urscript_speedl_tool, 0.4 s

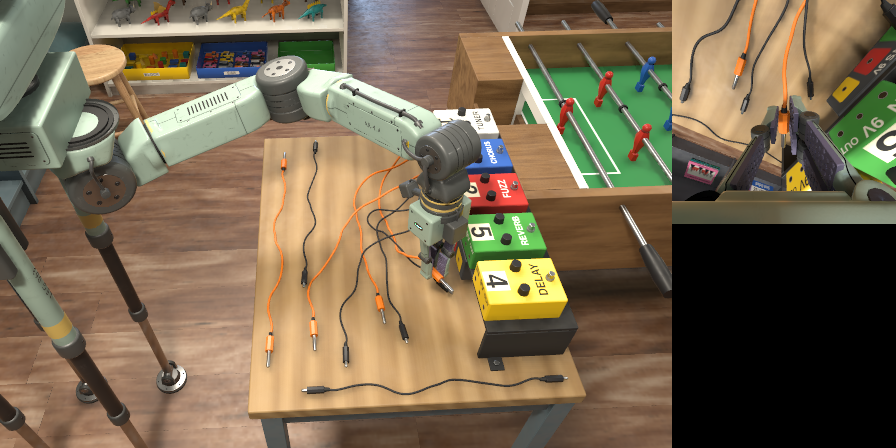R 161 737 589, 3 100 -4, 82 0 58, 12. Base. Camera 843, 0 73 68, 100 0 0

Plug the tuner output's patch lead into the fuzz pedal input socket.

speedl(in_tool([0.124, 0.075, -0.124, -0.06, 0.00, -1.21]), a=5)
rq_move(255)
set_base([0.000, 0.000, 0.000])
